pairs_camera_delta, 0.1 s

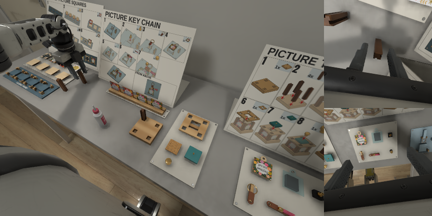R 388 37 226, 0 64 77, 91 32 -27, 110. L -378 -159 668, 0 64 77, 44 -69 57, 40. Base. Head 25 50. Camera 462, 0 -64 -77

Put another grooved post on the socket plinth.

L: position x=+0 y=-1 z=-1 grip=-32 | base forward=+0 left=+0 turn_left=+0.0 | head pan=-0.1 tilt=+0.0
